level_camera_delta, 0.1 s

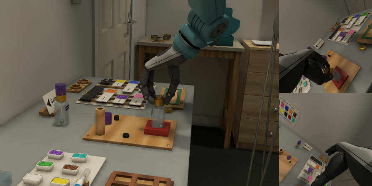R 31 -29 888, 0 100 0, -95 0 31, 96, tips 15 -12 123, 21 106 124, 4 106 125. L 58 236 729, 0 100 -1, 92 0 -40, 18, tips 16 -29 124, 23 -63 125, 6 -62 125. Camera 332, 1 29 96, 100 -4 0

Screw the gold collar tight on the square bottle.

R500500500 L500500500501554499485t501480493i499509497m500511496
